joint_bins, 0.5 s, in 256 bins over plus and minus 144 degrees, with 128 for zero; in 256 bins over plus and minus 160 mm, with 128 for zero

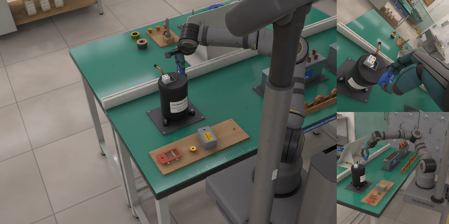R joints 50 51 92 96 -85 71 66, 556 57 282, 0 -1 -100, 97 -24 0, 25, tips 13 20 104, 20 58 105, 5 58 105. Torso joints 582. Base. Camera -506 585 1099, 69 -30 -66, -45 -89 -7

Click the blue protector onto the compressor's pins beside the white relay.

120 136 123 117 126 123 115 34 128 128 128 128 128 128 128 128 128 128 128 128 128
